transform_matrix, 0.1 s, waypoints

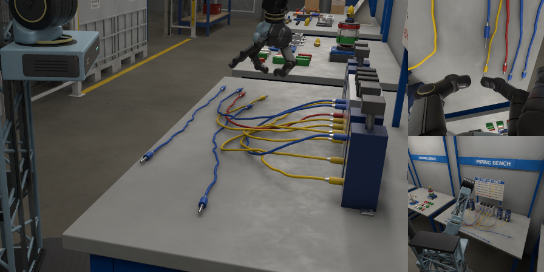R 718 163 948, 6 22 -97, -80 60 8, 18, tips 0 -22 158, 30 124 157, 0 19 160, -30 125 157. Base. Camera 368 -1426 1293, 9 94 -33, 100 -8 4
matrix: -0.598 -0.799 0.063 0.718 -0.772 0.596 0.221 0.163 -0.214 0.083 -0.973 0.948; gripper: 0.018; thumb: 0.000 -0.022 0.158; index: 0.030 0.124 0.157; middle: 0.000 0.019 0.160; ring: -0.030 0.125 0.157
base: 0.000 0.000 0.000

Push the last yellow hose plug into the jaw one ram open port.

matrix: -0.455 -0.890 0.042 0.708 -0.867 0.453 0.205 0.211 -0.201 0.057 -0.978 0.910; thumb: 0.000 -0.022 0.157; index: 0.030 0.123 0.158
base: 0.000 0.000 0.001
